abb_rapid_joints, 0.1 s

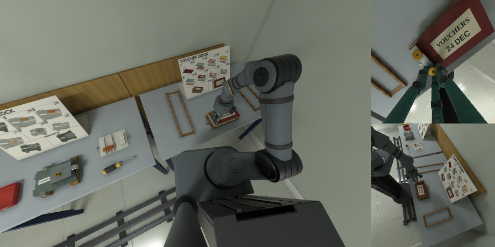R joints 95 -104 40 112 -8 33 164, 393 -100 82, -1 0 -100, 28 -96 0, 23. Torso joints 773. Base. Camera 4 161 808, 47 -6 -88, -13 -99 0
MoveAbsJ [94.9,-104.1,40.4,111.6,-8.4,32.8,164.3], vmax, fine, tool0;
g_MoveTo 23.4;
Set_torso [773.3];
Set_base [0.0,0.0,0.0];

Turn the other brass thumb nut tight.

MoveAbsJ [92.9,-102.2,39.8,113.3,-8.4,31.6,147.6], vmax, fine, tool0;
g_MoveTo 33.6;
